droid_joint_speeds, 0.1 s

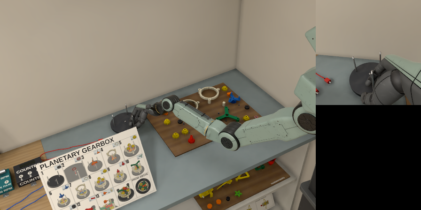R joints -31 40 58 19 -49 30, 720 507 41, -10 64 -77, 99 15 0, 8, tips 19 38 148, 20 79 152, 8 52 87, -13 49 79. Torso joints 562. Base. Camera -620 694 1271, 75 -18 -64, -30 -95 -8

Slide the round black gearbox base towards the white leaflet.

[-0.02, -0.29, 0.55, -0.08, -0.23, 0.13, 1.00, 0.000, 0.000, 0.000, -0.005, -0.020, -0.009, 0.000, 0.001, 0.014, 0.000, 0.000, 0.000, 0.000, 0.000, 0.000, 0.00]
